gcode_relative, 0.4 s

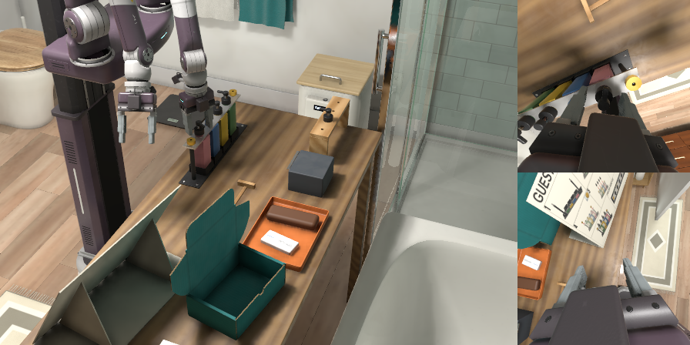R 314 -390 1094, 18 -52 -83, -95 -32 0, 69. L 361 -125 983, 1 0 -100, -56 -83 -1, 60. Base. Camera 1206 -1688 2145, -31 74 -60, 92 38 0

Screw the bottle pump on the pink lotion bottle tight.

T2 G91 G1 X0.5 Y-0.4 Z-3.4 A-0.2 B0.2 C18.8 S45.6
